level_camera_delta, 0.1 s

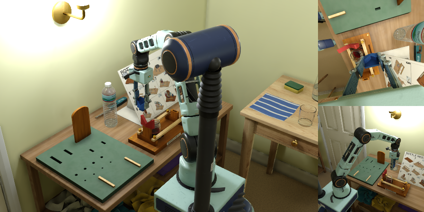R -81 1000 1617, 0 100 0, -79 0 62, 45. Base. Camera 1964, 0 53 85, 100 0 0

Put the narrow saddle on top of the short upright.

R547500524500500500490 B500500500
